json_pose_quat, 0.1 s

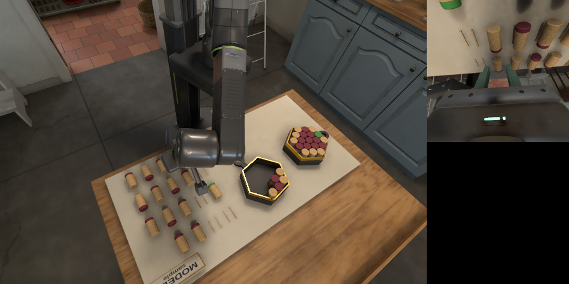R 305 -494 62, -43 15 -89, -33 -95 0, 36. Base. Camera 565 -695 632, -32 45 -83, 77 63 4
{"arm": {"position": [0.305, -0.494, 0.062], "rotation": [0.038, -0.959, 0.161, 0.232], "gripper": 0.036}, "base": [0.000, 0.000, 0.000]}

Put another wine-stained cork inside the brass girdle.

{"arm": {"position": [0.306, -0.494, 0.047], "rotation": [0.048, -0.947, 0.159, 0.276]}}
